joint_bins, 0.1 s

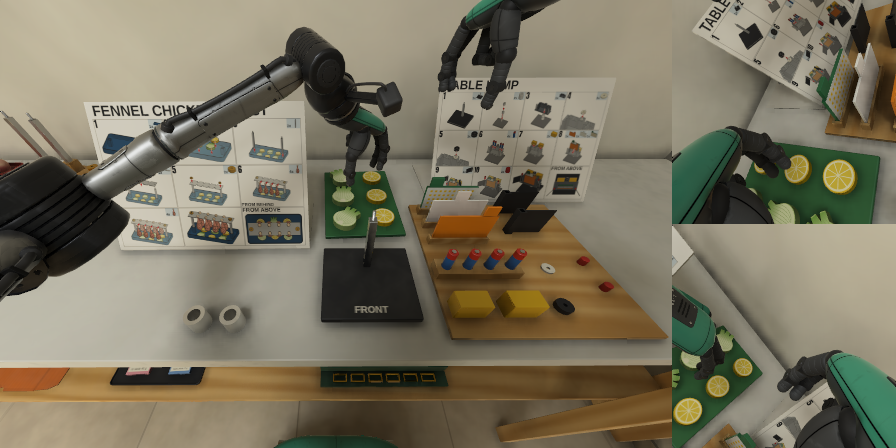R joints 99 46 -51 93 76 -94 20, 571 -198 311, -1 0 -100, 94 35 -1, 70, tips 15 5 125, 24 89 126, 6 89 125, -10 40 66, -22 39 59. L joints 92 19 -67 86 67 -74 19, 579 -55 163, 0 0 -100, -73 68 1, 66, tips 15 -6 124, 24 -88 126, 6 -87 125, -10 -40 66, -22 -40 60. Torso joints 196. Base. Head 0 34. Camera 168 0 425, 71 0 -71, 0 -100 0

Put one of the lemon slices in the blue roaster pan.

128 128 128 128 128 128 128 187 128 128 128 128 128 128 128 128 128 128 128 128 128 128 128 124 119 124 117 123 135 126 177 128 128 128 128 128 128 128 128 128 128 128 128 128 128 128 128 128 128 128 128 128
